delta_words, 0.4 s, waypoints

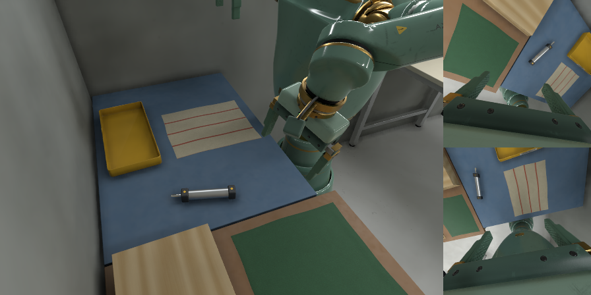R 13 231 811, 0 100 -1, -35 1 94, 110. L 126 368 396, -17 97 17, -62 -24 75, 110. Base. Camera 683, 0 67 74, 100 1 0

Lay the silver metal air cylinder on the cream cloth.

R right 0 L left 35 down 135 away 44 tipaway 20 ccw 13 tipleft 5 B500500500
